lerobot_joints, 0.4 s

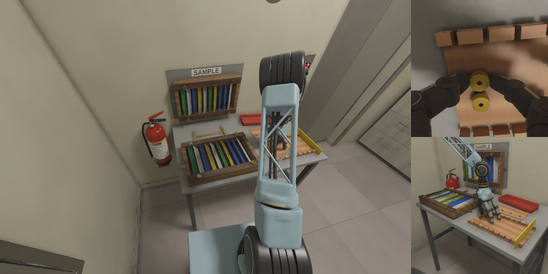R joints 11 44 -26 100 25 41 42, 650 -350 25, 0 -3 -100, -3 -100 3, 24, tips 0 -25 176, 30 94 177, 0 23 178, -30 94 177. Torso joints 487. Base. Camera 21 191 796, 71 -10 -70, -15 -99 0
{"j1.pos": 11.2, "j2.pos": 43.6, "j3.pos": -26.0, "j4.pos": 100.2, "j5.pos": 25.0, "j6.pos": 41.3, "j7.pos": 41.9, "grip.pos": 16, "thumb_x.pos": 0.0, "thumb_y.pos": -24.8, "thumb_z.pos": 175.5, "index_x.pos": 30.3, "index_y.pos": 94.2, "index_z.pos": 176.7, "middle_x.pos": 0.0, "middle_y.pos": 22.8, "middle_z.pos": 178.4, "ring_x.pos": -30.3, "ring_y.pos": 94.2, "ring_z.pos": 176.7, "t1.pos": 486.9, "forward.pos": 0.0, "left.pos": 0.0, "turn_left.pos": 0.0}

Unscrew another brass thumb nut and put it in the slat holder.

{"j1.pos": 11.1, "j2.pos": 43.4, "j3.pos": -26.2, "j4.pos": 100.2, "j5.pos": 24.9, "j6.pos": 41.5, "j7.pos": 42.0, "grip.pos": 22, "thumb_x.pos": 0.0, "thumb_y.pos": -31.5, "thumb_z.pos": 175.6, "index_x.pos": 30.3, "index_y.pos": 103.2, "index_z.pos": 171.7, "middle_x.pos": 0.0, "middle_y.pos": 28.7, "middle_z.pos": 178.3, "ring_x.pos": -30.3, "ring_y.pos": 103.2, "ring_z.pos": 171.7, "t1.pos": 487.0, "forward.pos": 0.0, "left.pos": 0.0, "turn_left.pos": 0.0}
